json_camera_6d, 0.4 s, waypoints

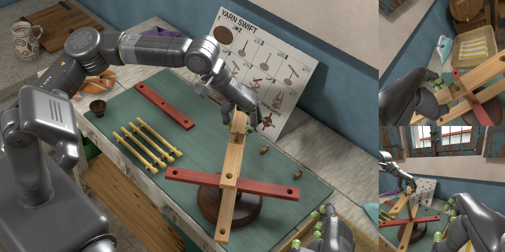R 227 206 903, -38 6 92, 59 -75 29, 33, tips 15 13 110, 15 80 110, 7 43 74, -10 40 66, -21 39 60. L 127 3 1150, -1 73 68, -98 -15 15, 30, tips 14 -23 124, 23 -68 126, 6 -68 125, -10 -42 56, -22 -41 51. Base. Camera 1119, 0 -69 -72
{"right": {"position": [0.227, 0.206, 0.903], "rotation": [-0.710, -0.656, -0.255, 0.590, -0.753, 0.293], "gripper": 0.033, "thumb": [0.015, 0.013, 0.110], "index": [0.015, 0.080, 0.110], "middle": [0.007, 0.043, 0.074], "ring": [-0.010, 0.040, 0.066], "little": [-0.021, 0.039, 0.060]}, "left": {"position": [0.127, 0.003, 1.150], "rotation": [-0.214, 0.664, -0.717, -0.977, -0.154, 0.149], "gripper": 0.030, "thumb": [0.014, -0.023, 0.124], "index": [0.023, -0.068, 0.126], "middle": [0.006, -0.068, 0.125], "ring": [-0.010, -0.042, 0.056], "little": [-0.022, -0.041, 0.051]}, "base": [0.000, 0.000, 0.000]}

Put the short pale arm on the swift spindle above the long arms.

{"right": {"position": [0.227, 0.206, 0.903], "rotation": [-0.710, -0.656, -0.255, 0.590, -0.752, 0.293], "gripper": 0.033, "thumb": [0.015, 0.013, 0.110], "index": [0.016, 0.081, 0.111], "middle": [0.007, 0.044, 0.073], "ring": [-0.010, 0.040, 0.066], "little": [-0.021, 0.039, 0.060]}, "left": {"position": [0.126, 0.003, 1.150], "rotation": [-0.214, 0.663, -0.717, -0.977, -0.154, 0.149], "gripper": 0.035, "thumb": [0.014, -0.020, 0.124], "index": [0.023, -0.071, 0.126], "middle": [0.006, -0.071, 0.125], "ring": [-0.010, -0.042, 0.056], "little": [-0.021, -0.041, 0.051]}, "base": [0.000, 0.000, 0.000]}
